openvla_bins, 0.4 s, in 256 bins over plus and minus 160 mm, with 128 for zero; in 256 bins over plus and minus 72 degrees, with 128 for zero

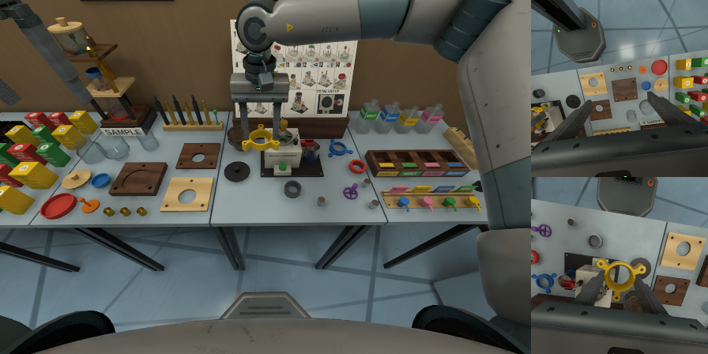R -14 -116 553, -1 62 79, -100 0 -1, 68. L -411 -152 362, 0 62 79, -100 1 -1, 128. Base. Camera 544, 0 -61 -79

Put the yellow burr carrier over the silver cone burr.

167 80 146 128 128 128 127 128 128 128 128 128 128 255 128 128 128
